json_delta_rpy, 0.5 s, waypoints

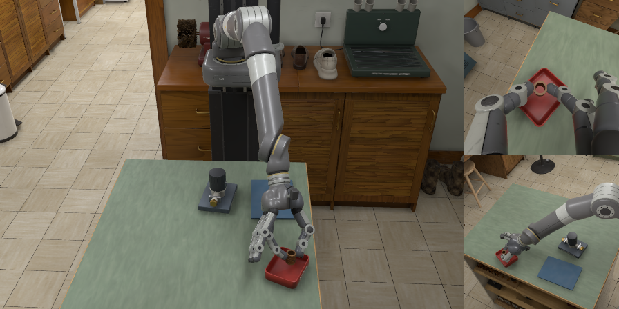R 902 202 71, 69 16 -71, 30 -95 8, 20, tips 0 -25 175, 30 100 175, 0 18 178, -30 95 176. Camera 1872 132 996, -84 -7 -54, -6 100 -2

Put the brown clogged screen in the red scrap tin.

{"arm": {"position": {"x": -1.7, "y": -0.4, "z": -26.4}, "rotation": {"roll": 0.1, "pitch": 0.0, "yaw": 0.1}, "grip": 0.04, "thumb": {"thumb_x": 0.0, "thumb_y": 8.4, "thumb_z": -2.7}, "index": {"index_x": 0.0, "index_y": -0.3, "index_z": 0.2}, "middle": {"middle_x": 0.0, "middle_y": -11.7, "middle_z": -4.6}, "ring": {"ring_x": 0.0, "ring_y": -0.4, "ring_z": 0.2}}}
